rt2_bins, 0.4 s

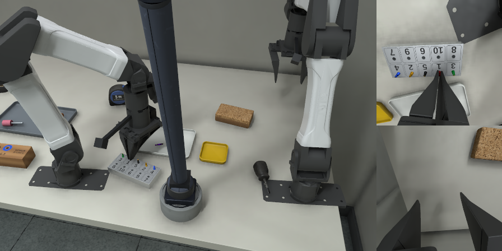R 397 -295 122, -1 1 -100, 1 100 1, 75. L 121 148 33, -2 0 -100, 59 80 -1, 4. Camera -466 -58 647, 76 7 -64, 8 -100 0

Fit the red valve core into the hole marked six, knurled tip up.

0 128 128 128 128 128 128 0 127 127 138 127 127 128 255
